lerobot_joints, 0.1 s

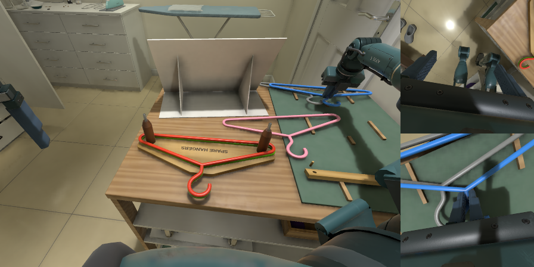R joints 91 68 -102 33 -84 64 4, 474 -748 53, 26 -25 -93, -62 -78 3, 9. L joints 123 44 -96 111 118 -97 67, 380 165 238, 0 0 -100, 0 -100 0, 110. Torso joints 259. Base. Head -24 43. Camera 105 -34 432, 67 -30 -68, -41 -91 0
{"right_j1.pos": 91.3, "right_j2.pos": 67.6, "right_j3.pos": -102.1, "right_j4.pos": 33.1, "right_j5.pos": -83.8, "right_j6.pos": 63.5, "right_j7.pos": 4.1, "right_grip.pos": 8, "left_j1.pos": 122.5, "left_j2.pos": 44.4, "left_j3.pos": -95.9, "left_j4.pos": 111.1, "left_j5.pos": 117.7, "left_j6.pos": -97.4, "left_j7.pos": 67.4, "left_grip.pos": 100, "t1.pos": 258.7, "forward.pos": 0.0, "left.pos": 0.0, "turn_left.pos": 0.0, "pan.pos": -24.0, "tilt.pos": 43.1}

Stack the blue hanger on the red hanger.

{"right_j1.pos": 91.3, "right_j2.pos": 67.7, "right_j3.pos": -102.1, "right_j4.pos": 33.1, "right_j5.pos": -83.9, "right_j6.pos": 63.5, "right_j7.pos": 4.1, "right_grip.pos": 0, "left_j1.pos": 122.5, "left_j2.pos": 44.4, "left_j3.pos": -95.9, "left_j4.pos": 111.1, "left_j5.pos": 117.7, "left_j6.pos": -97.4, "left_j7.pos": 67.4, "left_grip.pos": 100, "t1.pos": 258.7, "forward.pos": 0.0, "left.pos": 0.0, "turn_left.pos": 0.0, "pan.pos": -23.9, "tilt.pos": 43.1}
